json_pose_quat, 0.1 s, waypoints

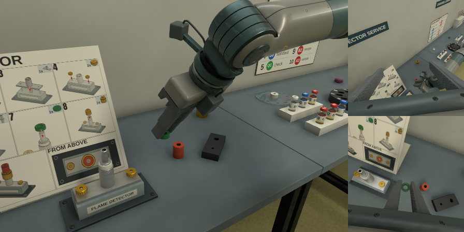R 629 -114 129, 56 11 -82, 20 -98 1, 23. L 556 39 590, 60 -58 -55, -67 -74 5, 128. Camera 238 143 402, 72 -52 -46, -57 -82 3
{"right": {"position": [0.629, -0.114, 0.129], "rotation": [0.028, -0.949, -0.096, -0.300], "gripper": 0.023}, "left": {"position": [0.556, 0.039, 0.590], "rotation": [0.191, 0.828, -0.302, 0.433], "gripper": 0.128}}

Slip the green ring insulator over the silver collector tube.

{"right": {"position": [0.625, -0.040, 0.152], "rotation": [0.051, -0.940, -0.157, -0.298], "gripper": 0.000}, "left": {"position": [0.555, 0.039, 0.590], "rotation": [0.191, 0.827, -0.303, 0.433]}}
